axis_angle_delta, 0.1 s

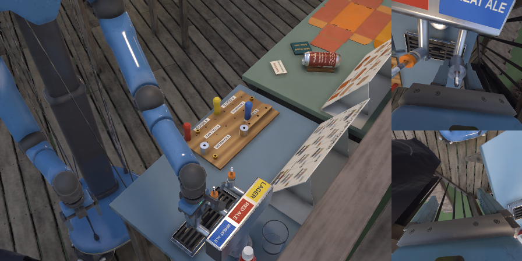R 478 -165 150, 0 0 -100, 0 100 0, 94. L 719 137 228, 0 0 -100, 33 -94 0, 37. Base. Camera 1244 -154 1341, -56 33 -76, 54 84 -4

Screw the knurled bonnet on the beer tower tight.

right position: 0.0 0.0 0.0
left position: 0.0 0.0 0.1; rotation: 0.04 0.18 -0.98 2.6; gripper: 0.0
base: 0.0 0.0 0.0
